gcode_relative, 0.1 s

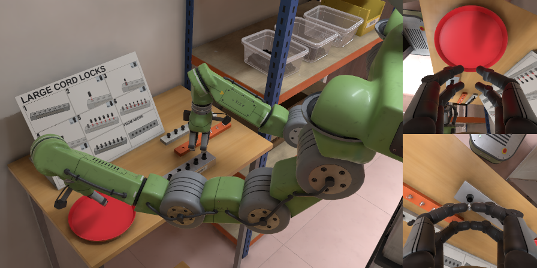R 520 -42 75, 0 0 -100, -45 89 0, 4, tips 18 -10 130, 18 10 131, -18 6 130, -18 -6 130. L 607 303 104, 3 -45 -89, 100 7 0, 21, tips 18 19 146, 18 -19 146, -18 -18 146, -18 19 147. Base. Camera -24 780 943, 42 -64 -64, -81 -58 4

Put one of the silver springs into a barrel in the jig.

T1 G91 G1 X0.2 Y0.8 Z-9.8 A0.0 B0.0 C0.0 S0.0
T2 G91 G1 X0.0 Y0.0 Z0.0 A0.0 B0.0 C0.0 S21.5
